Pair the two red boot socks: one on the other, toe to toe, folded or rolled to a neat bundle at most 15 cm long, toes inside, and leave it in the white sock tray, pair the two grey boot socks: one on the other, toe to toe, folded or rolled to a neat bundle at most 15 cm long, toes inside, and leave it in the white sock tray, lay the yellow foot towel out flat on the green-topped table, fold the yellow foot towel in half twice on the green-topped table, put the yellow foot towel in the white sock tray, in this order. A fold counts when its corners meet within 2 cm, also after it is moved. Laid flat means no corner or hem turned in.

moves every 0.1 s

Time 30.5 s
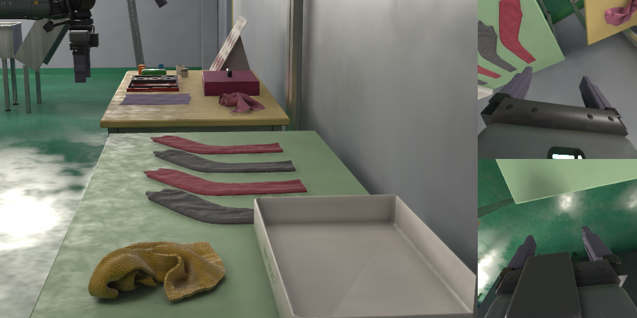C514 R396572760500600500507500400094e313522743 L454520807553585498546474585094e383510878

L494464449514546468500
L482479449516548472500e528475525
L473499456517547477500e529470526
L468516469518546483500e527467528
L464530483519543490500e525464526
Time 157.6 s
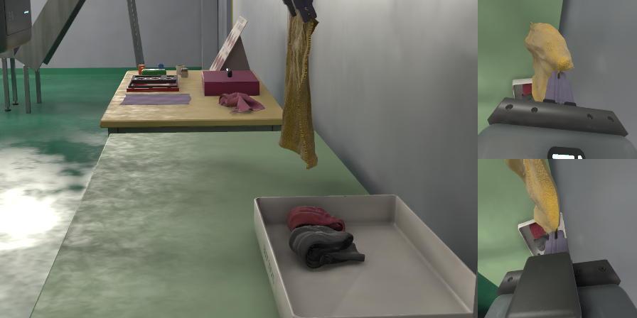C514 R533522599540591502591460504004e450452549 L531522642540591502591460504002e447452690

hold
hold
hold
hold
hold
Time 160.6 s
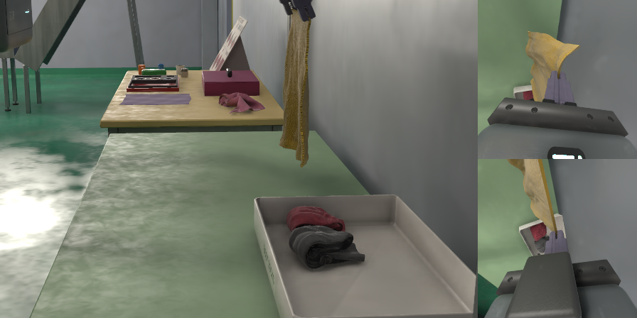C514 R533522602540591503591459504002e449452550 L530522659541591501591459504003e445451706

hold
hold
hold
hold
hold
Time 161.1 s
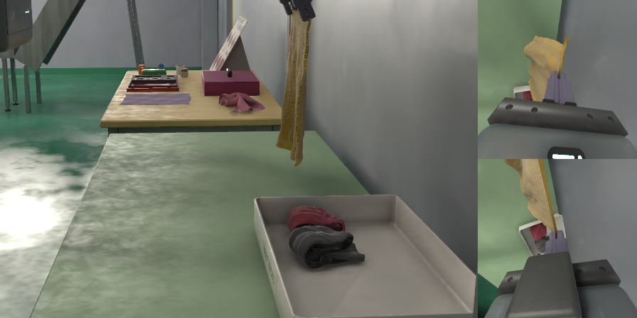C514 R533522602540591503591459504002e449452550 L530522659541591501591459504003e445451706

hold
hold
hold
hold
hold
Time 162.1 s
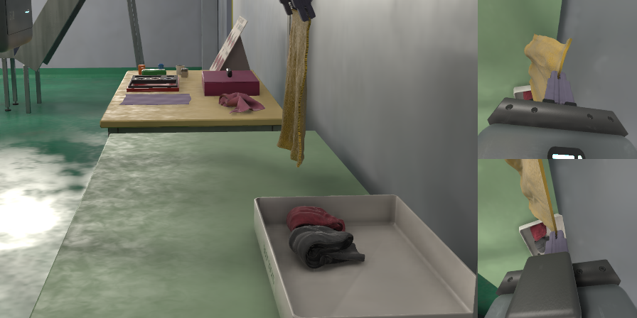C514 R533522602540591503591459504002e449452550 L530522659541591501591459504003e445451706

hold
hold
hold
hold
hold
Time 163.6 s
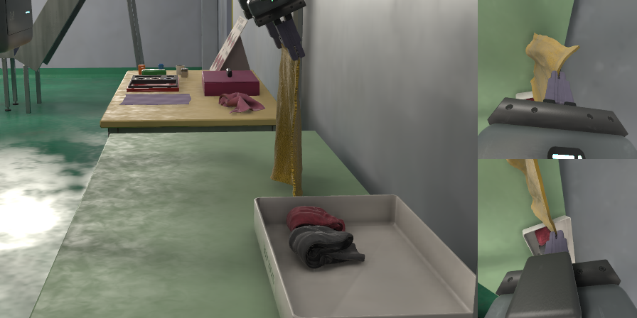C514 R527542602541591503591459506002e453460545 L523541657541591502591459506002e448457710

R467529497e497505485 L468530498
R464527497e497506485 L463527498
R461527497e497507486 L461526497
R460527497e498507489 L460527497500500501500
R460529497500500502500 L460529497500500502500
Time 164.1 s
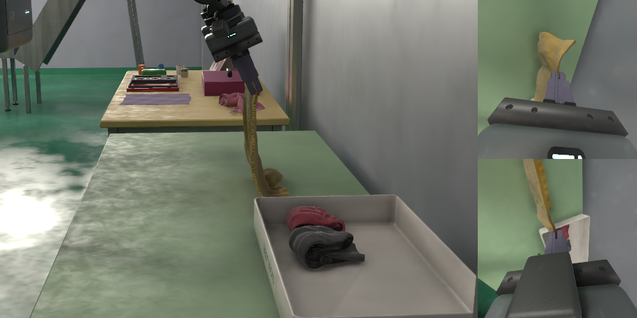C514 R507557601541591503591459506002e451463537 L503557656541591502591459506002e449461715

R460531497499500503500 L461531497500500503500e505508498
R461532497 L461533497e506509494
R462533497500500502500 L461534498500500502500
R462535497 L462535498
R463536497500500502500 L463535497500500502500
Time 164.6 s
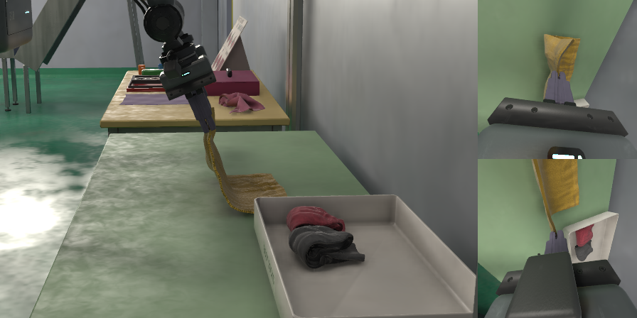C514 R487574599537593503592462506002e454471535 L483574655538593502592462506002e453468713

R463536497 L463536497
R463536497e510532502 L463535498e511523482
R463536498500500502500e510537503 L463535498500500502500e510524480
R463535497e508541502 L463535498e509526478
R464533497499500502500e507538504 L464533498500500502500e507528477
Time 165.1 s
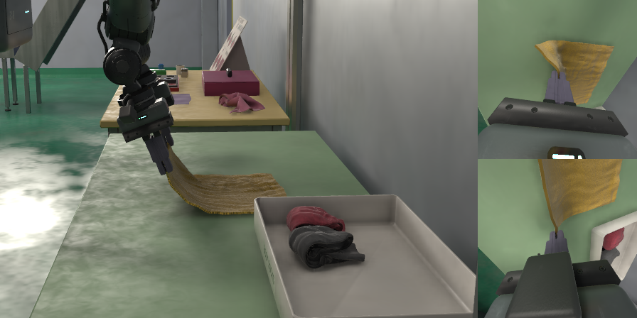C514 R464596598535594503593465506002e459489537 L460596653535593502593465506002e459482702

R465531497499500503500e504539504 L465531497500500503500e506529480
R467526498500500504500e500537499 L468527498500500504500e505527484
R469522498500500505500 L470522498500500505500e502522489
R472520498499500505500 L471519498500500505500e500519490
R475517498499500505500 L474517499500500505500e500519492
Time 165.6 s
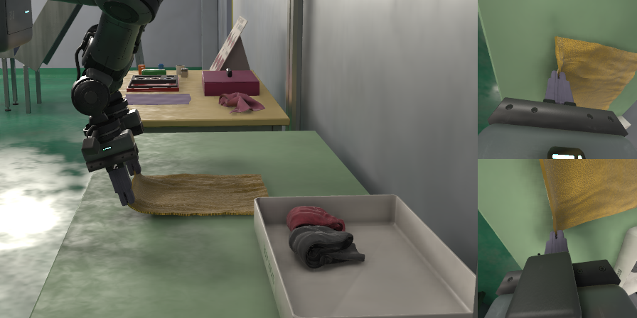C514 R446610597528596502596472506002e460507539 L442610652529596502596471506002e461496693

R481512498500500504500 L481513499500500504500e500514495
R488508499500500503540 L488508499500500503540e500508497
R495504499500500501540 L495503499499500502540e500501501
R498501500500500501540 L498501501500499501540e500502501
R500499500500500501540 L500499501500500501540e500500501
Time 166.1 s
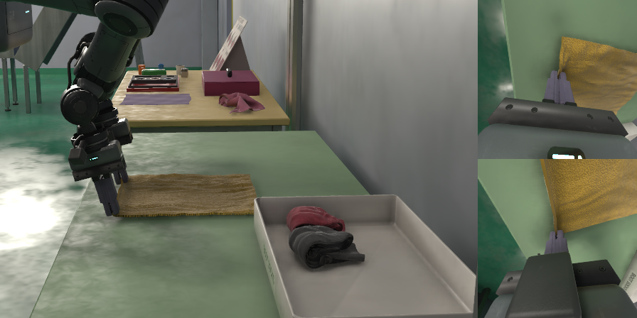C514 R440614596524597502597476506006e460511540 L436614652525597502597475507011e461500692

R501500499500500500538 L501500499500500501532e499499502
L501499500500500500500
hold
hold
R499499500 L499499500
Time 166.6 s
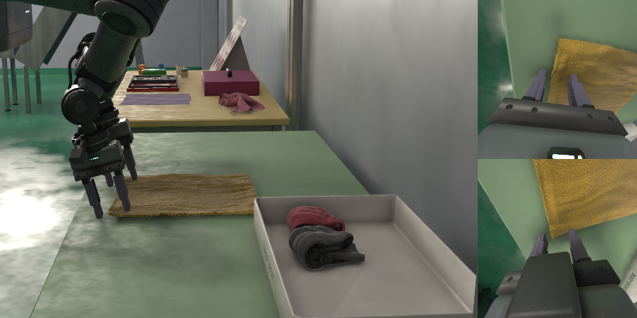C514 R440614596524597502597476506044e460511539 L437614652524597502597476506043e461500692

R500495500 L500495500
R501490500500500500484 L501490500500500500484
R503482500500500501500 L503482501
R507475501 L506476502500500501500
R516474501500500502500 L515475504500500502500
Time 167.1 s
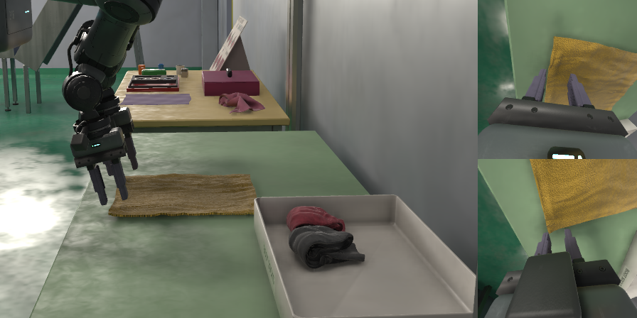C514 R441606596524597502597476506028e460505539 L438606652524597501597476506043e461493695

R526477501499500504500 L525477508500500504500
R536480502499500505500 L535480511499500505500e492474542
R543482502500500506500 L541482514499500506500
R544483502500500507500 L542483514500500507500
R544483502499500507500e498484497 L541483513500500507500
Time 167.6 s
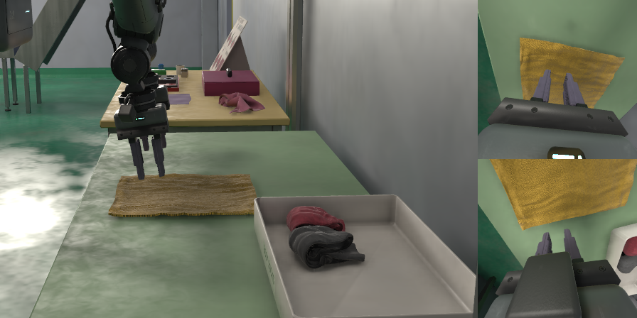C514 R459596597515599501599485506028e456493531 L455596658515599501599485506027e456481715

R544482502499500506500e501485505 L542483514500500506500
R543483502500500506500e502487507 L542483514499500506500
R540484501500500506500 L539484512499500506500
R535486501500500505500 L535486511500500505500
R524491501499500503500 L526490508500500503500
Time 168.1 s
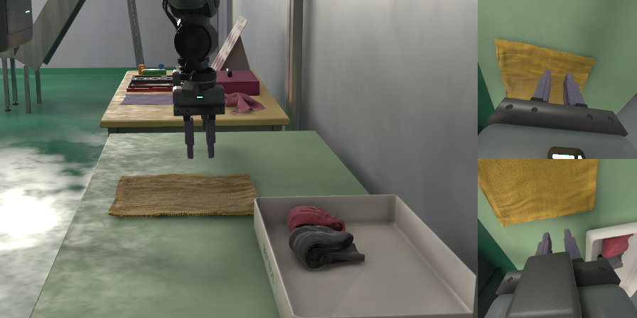C514 R484586598501600501600499507028e458487535 L479586665502600500600498506027e453476722

R514495501499500502500 L515493505500500502500
R505498500 L506497503
Le500497497
R500500500
hold
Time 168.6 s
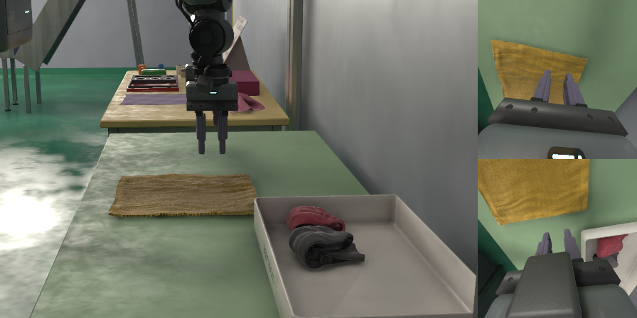C514 R488584598499600500600501507028e459486537 L483584666500600500600500506027e453475722

R501501501 L501501501
R505505501 L505505500
R510510502500500501500 L510510500500500501500
R518518505500501503500 L520518501500500503500
R526525508500501503500 L529524501500500504500e511526484
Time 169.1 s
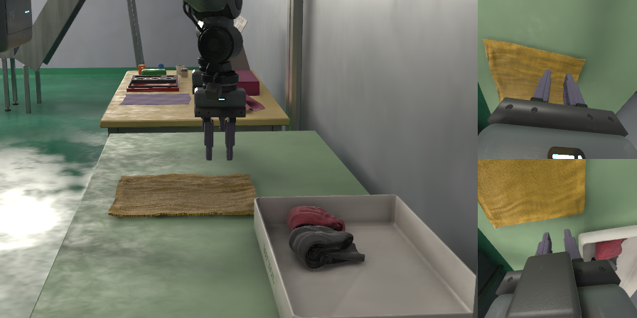C514 R492589599497600500600503506028e461489541 L488589667498600500600502506027e455479719

R531529510500501504500 L533529501499501504500e512533480
R532531510500501504500 L534531501499501504500e511531475
R528531509500500503500 L531530501500501503500e509535475
R522528507500500502500 L524528500500501502500e507534478
R513525504500501501500 L514526501
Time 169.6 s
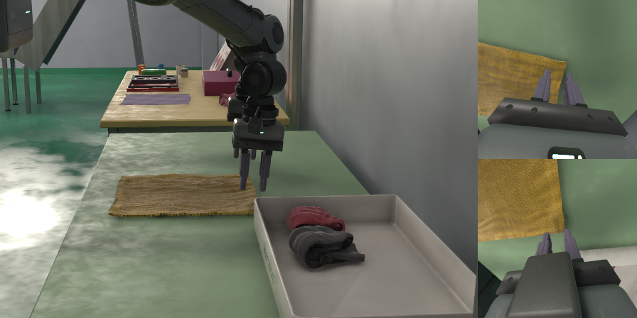C514 R507604604491600500599509505028e466501560 L504604667491600499599509505027e460497706

R505522502 L506522501500500500500
R500520501500500500500 L501520500e501521496
R499517500 L499518499
R499512499 L499512500
R500507500 L500507500
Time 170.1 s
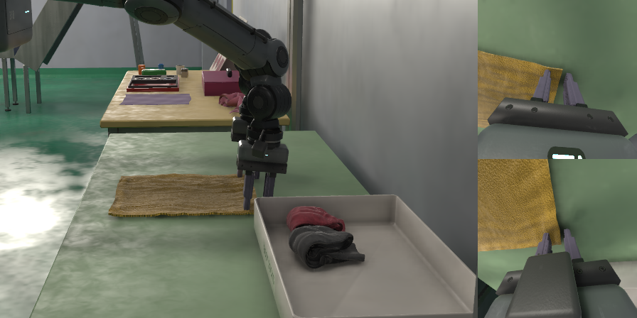C514 R509616605490599500599510505028e466508565 L506616667490599499599510504027e460507702

R500503500 L500503500
hold
hold
R500501500500500500472 L500501500500500500472
hold
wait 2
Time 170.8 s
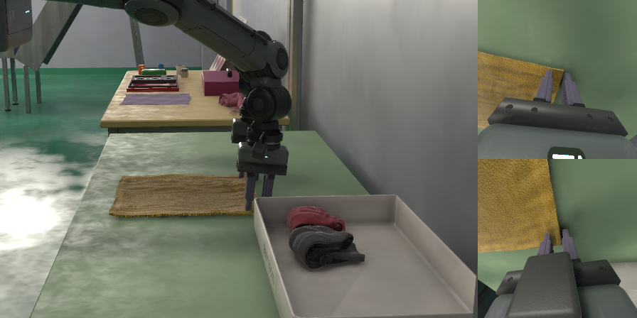C514 R509616605490599500599510505022e466509565 L506616667490599499599510504022e460507702

hold
hold
hold
hold
hold
R495498498 L494500500
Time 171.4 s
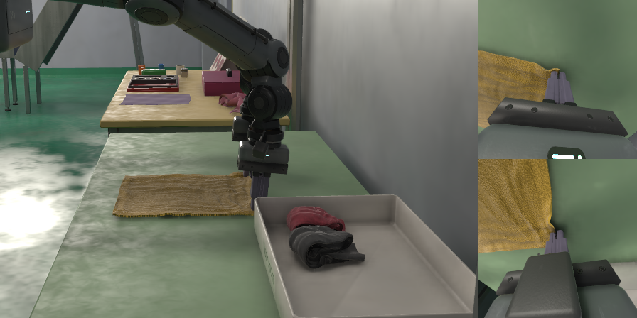C514 R509615605490599500599510505003e466508565 L507615667490599499599510504003e460507702

R490491498500500499500 L490493500501500499500
R483480498500500497500e500480476 L483483500501500497500
R478470498500500496500 L477472499500500496500
R473468499500500496500 L473467498500500496500
R468470498500500496500 L467470498500500496500
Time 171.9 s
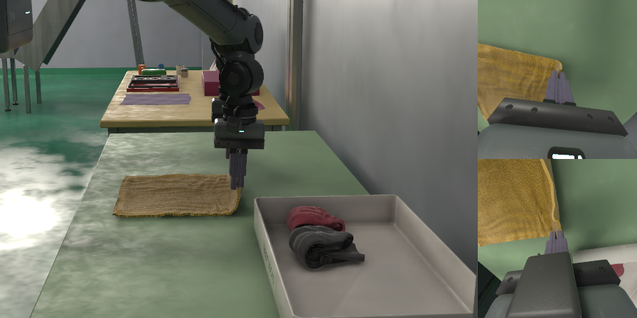C514 R498602604497600500600503505003e464498552 L495602667497600500600503505002e458497716

R463474497500500496500 L463475497500500496500e491478526
R461479497500500496500 L460479497500500496500
R459485497500500496500 L458484497500500496500
R457490497501500496500e492493482 L456490498500500496500
R456497497501499496500e494496488 L456497497501500496500
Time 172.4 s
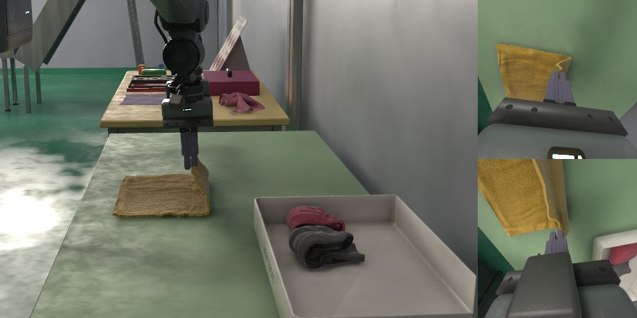C514 R475593602505600501600494505003e460492538 L471593665506600500600494505002e453489728

R456503497500499496500 L456504497501500495500
R458510497500500495500 L457510497500500495500
R459515498500500495500 L458515497500500496500e504510494
R462520498500500496500 L462519497500500496500
R468521497500500496500 L467521497500500496500
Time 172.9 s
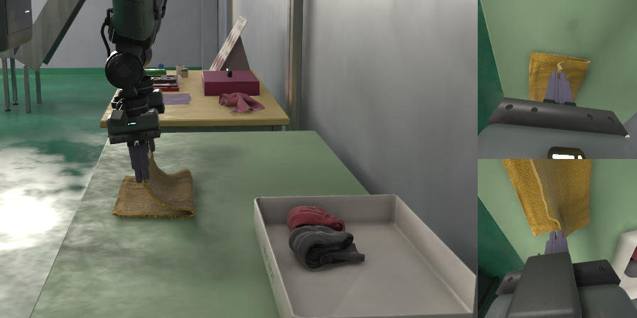C514 R452600601514599501599486505003e460497537 L449600664514599500599486505002e455494726

R477517498500500497500 L476518499500500497500
R486511499500500498500 L486512499501500497500
R495506500 L495505500
R499502499500500499500
hold
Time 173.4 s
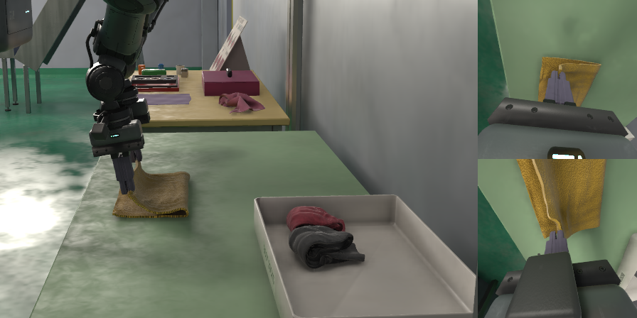C514 R447605600517599501598483505003e460502539 L443605663517599501598483505002e456500722

L500500500
hold
R501500500
R502500500
hold
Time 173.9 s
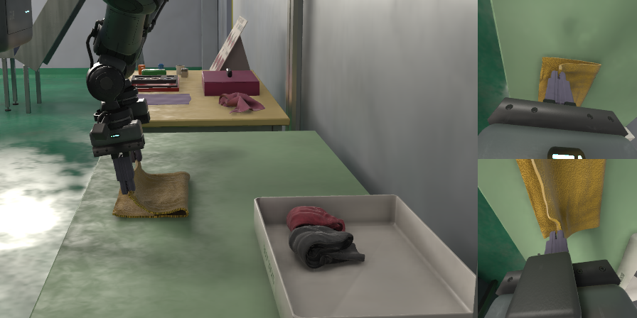C514 R447605601517599501598483505003e460502539 L443605663517599501598483505002e456500721

R501500499
hold
hold
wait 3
R497503500500500499500 L498504500
R494508499 L494508499500500499500
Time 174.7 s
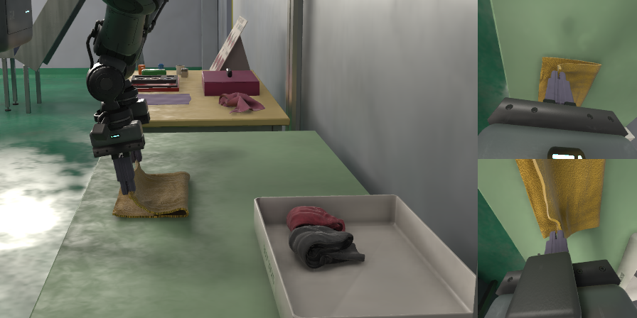C514 R447605600517598501598483505003e460503539 L443605663517599501598483505002e456500721

R489514498500500498500e502510507 L489514499500500497500
R487517498500500497500 L487517498500500497500
R488514498 L489514499500500498500
R493509498500500499540 L493509500500500499540
R497505499500500499540 L498505500500500499540
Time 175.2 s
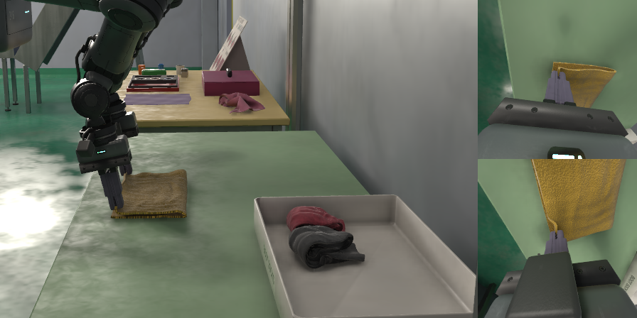C514 R441612599520598501598480505003e461509542 L437612663520598501598480505002e457508717

R500502500500500499540 L499502500500500499540
R500500500500500499540 L499500500500500500539
R500500500500500500532
L501500500
hold
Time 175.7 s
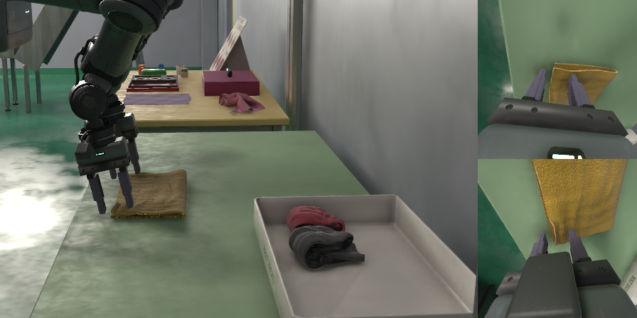C514 R441613599521598501598479505044e461510542 L437613663521598501598479505043e457508717

hold
R500499500 L500499500
R500494500 L500494500
R500488500 L501488500e502488499
R504478501500500503500 L504479501500500503500e501477506
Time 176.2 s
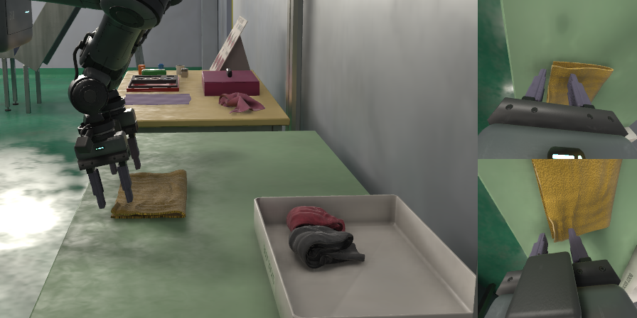C514 R441609599520598501598480505044e461508542 L437609663520598501598480505043e458506716

R508470502500500506500 L508470501499500506500e495471517
R513466503499499510500 L514465502499499510500
R515467505499499513500 L516467503499499513500
R513475504500499511500 L514475502499499511500
R508484502500499507500 L509485501500500507500
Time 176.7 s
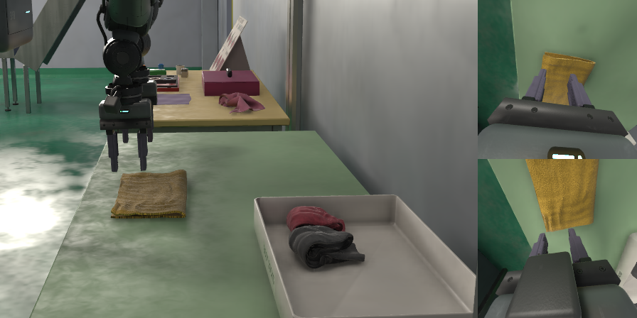C514 R448593601502600501600498507044e459494536 L445593664502600500600498507043e453491728

R503493501 L503494500
L501498500
hold
hold
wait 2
R499500500
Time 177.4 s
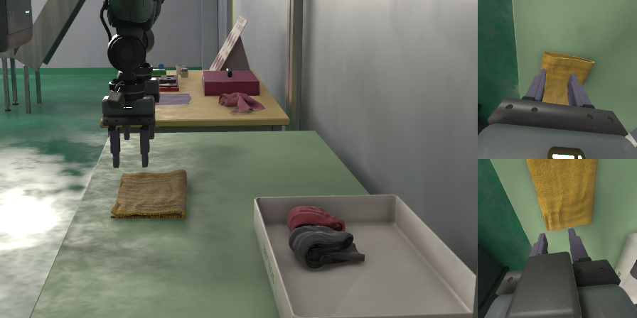C514 R448592601500600500600500507044e458492535 L445592664500600500600500506043e453490729

hold
hold
hold
R500501507500495500493 L502500507
R501501515500489500500 L504500516
R502502528500480500500e511498531 L507498529
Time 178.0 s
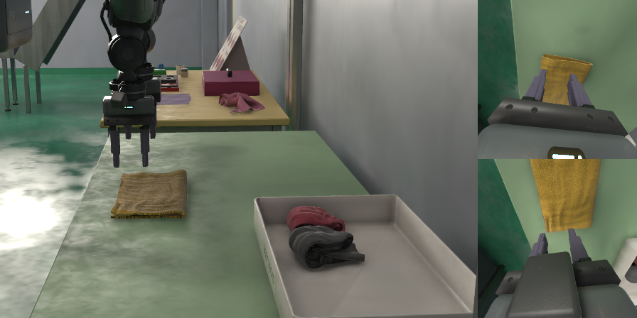C514 R448592604500600500599500515044e460493539 L446592667500600500600500506043e451490732

R503502538500471500500e514496543 L510498540e476495538
R504502545500467500500e513498548 L512498547e470494543
R505503548500465500500e510499550 L513498549e466496543
R504504547500464500500e507499550 L512498549e464498538
R503503547500464500500 L512497549
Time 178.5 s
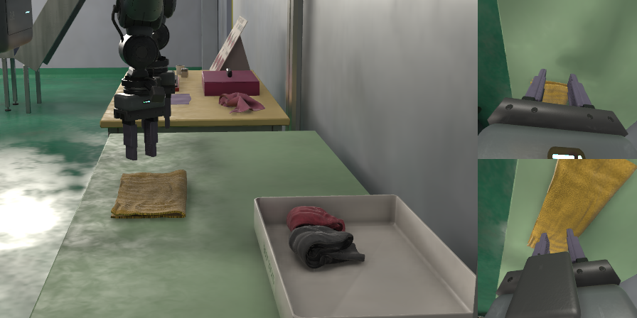C514 R450594626500600500575500566037e466491565 L452591690500600500600500506043e434488755

R504502547500464500500 L513498549
R504503547500464500500 L513498548
R504504546500465500500 L511498543
R504507544499467500500 L509499537e477500514
R503514540495475500500 L506499524
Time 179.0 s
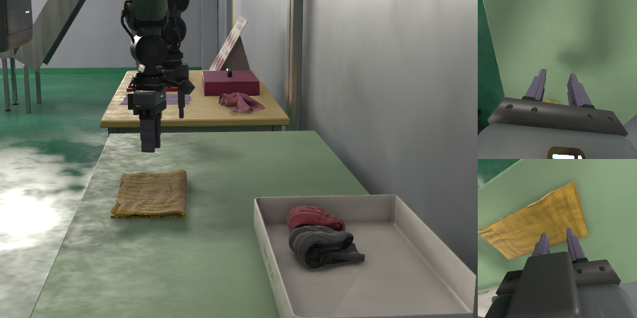C514 R453596654500600498510502599037e464491592 L459590717500600500600500506043e417489768

R501522535492484500500 L504499512
R500524524491492500500 L501500505
R500522515492498499500
R501520511494500499500e488539519
R500521505496500499500e493551506
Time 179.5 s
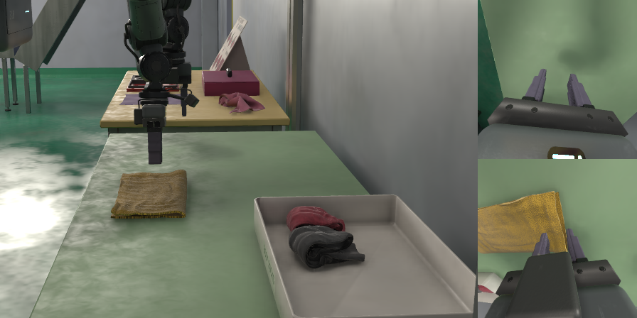C514 R453607667501599484495516599037e454504615 L460589720500600500600500506043e415489769

R499521498497500500500e495541499
R500516497e497522498
R500510498500500499493
R500504500500500499500
R500502500
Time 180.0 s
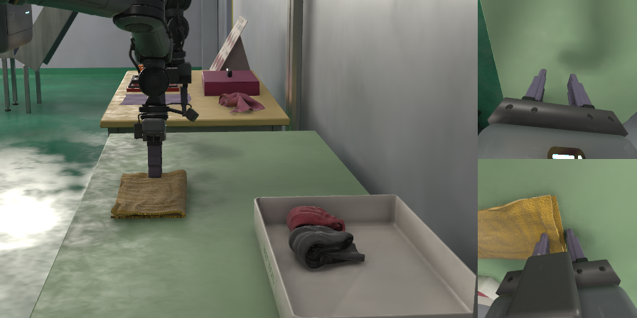C514 R453615667501598481495519598036e453516615 L460589720501600500600499506043e415489769

hold
hold
hold
R500501500500500500490
R500501499500500500490
